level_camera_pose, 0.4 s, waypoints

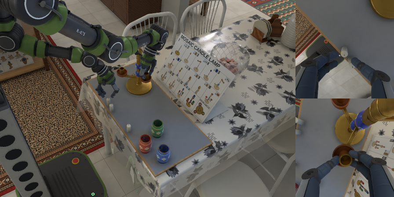R 24 946 1081, -4 98 17, 55 -13 82, 17, tips 0 -18 145, 12 17 146, -12 15 146. L -170 1035 1018, 0 100 0, 98 0 -22, 29, tips 0 23 146, 12 -23 147, -12 -23 147. Base. Camera 1892, 2 72 69, 100 -3 0
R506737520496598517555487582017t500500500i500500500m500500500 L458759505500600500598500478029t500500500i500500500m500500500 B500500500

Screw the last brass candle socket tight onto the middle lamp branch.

R505737521513598514599488494003t500513495i500489496m500491497 Lm500501500
